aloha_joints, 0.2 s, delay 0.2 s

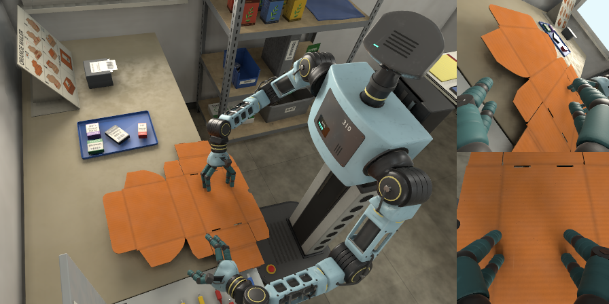R joints 5 35 -27 106 61 -70 19, 404 -108 780, 9 58 -81, 98 9 17, 80, tips 19 -48 131, 19 48 131, -19 48 131, -19 -49 130. L joints 12 18 2 83 79 -74 56, 535 171 855, 37 -83 -42, -56 -56 61, 104, tips 19 60 131, 19 -60 131, -19 -60 131, -19 60 131. Torso joints 708. Base. Camera 677 474 1794, -28 -56 -78, -95 29 13
[0.201, 0.311, 0.040, 1.447, 1.381, -1.300, 0.978, 0.93, 0.019, 0.060, 0.131, 0.019, -0.060, 0.131, -0.019, -0.060, 0.131, -0.019, 0.060, 0.131, 0.088, 0.606, -0.476, 1.851, 1.072, -1.227, 0.329, 0.72, 0.019, -0.048, 0.131, 0.019, 0.048, 0.131, -0.019, 0.048, 0.131, -0.019, -0.049, 0.130, 0.708, 0.000, 0.000, 0.000]

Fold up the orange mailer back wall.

[0.184, 0.235, 0.125, 1.356, 1.516, -1.304, 1.105, 0.93, 0.019, 0.060, 0.131, 0.019, -0.060, 0.131, -0.019, -0.060, 0.131, -0.019, 0.061, 0.131, 0.080, 0.603, -0.478, 1.838, 1.069, -1.206, 0.307, 0.72, 0.019, -0.049, 0.131, 0.019, 0.048, 0.131, -0.019, 0.049, 0.131, -0.019, -0.048, 0.132, 0.707, 0.000, 0.000, 0.000]
